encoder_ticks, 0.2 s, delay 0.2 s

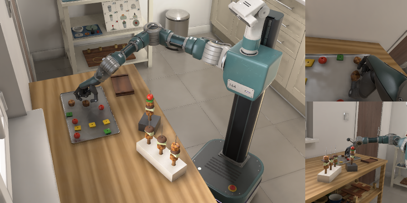R joints 108 85 -115 89 58 -54 85, 550 -562 784, 31 15 -94, 47 -88 1, 25, tips 17 19 107, 16 75 108, 6 44 74, -10 40 66, -22 39 59. Torso joints 494. Base. Camera 1335 469 1820, -61 -48 -63, -63 78 2
3282,3015,735,3062,2708,1435,3020,25,17,19,107,16,75,108,6,44,74,-10,40,66,-22,39,59,494,0,0,2048

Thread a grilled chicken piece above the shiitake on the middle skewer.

3260,3008,727,3052,2698,1463,3039,26,16,19,107,16,75,108,6,44,74,-10,40,66,-22,39,59,494,0,0,2048
